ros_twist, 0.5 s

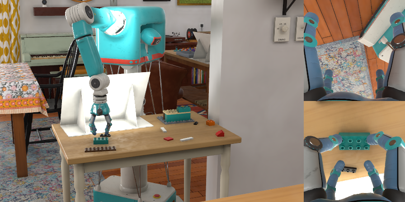R 170 -614 797, -1 0 -100, -97 24 0, 55, tips 0 -35 123, 34 0 123, 0 34 123, -35 0 123. L -132 349 475, 7 -3 -100, 97 -22 8, 126, tips 0 73 123, 73 0 123, 0 -73 123, -73 0 123. Base. Camera 1118 -2085 1339, -42 88 -23, 90 43 0

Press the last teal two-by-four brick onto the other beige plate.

right_twist: {linear: {x: 0.001, y: -0.001, z: -0.044}, angular: {x: 0.01, y: 0.00, z: -0.01}}
right_gripper: {position: 0.055}
right_thumb: {thumb_x: 0.000, thumb_y: 0.000, thumb_z: 0.000}
right_index: {index_x: 0.000, index_y: 0.000, index_z: 0.000}
right_middle: {middle_x: 0.000, middle_y: 0.000, middle_z: 0.000}
right_ring: {ring_x: 0.000, ring_y: 0.000, ring_z: 0.000}
left_twist: {linear: {x: 0.000, y: 0.000, z: 0.000}, angular: {x: 0.00, y: 0.00, z: 0.00}}
left_gripper: {position: 0.126}
left_thumb: {thumb_x: 0.000, thumb_y: 0.000, thumb_z: 0.000}
left_index: {index_x: 0.000, index_y: 0.000, index_z: 0.000}
left_middle: {middle_x: 0.000, middle_y: 0.000, middle_z: 0.000}
left_ring: {ring_x: 0.000, ring_y: 0.000, ring_z: 0.000}
cmd_vel: {linear: {x: 0.000, y: 0.000}, angular: {z: 0.000}}
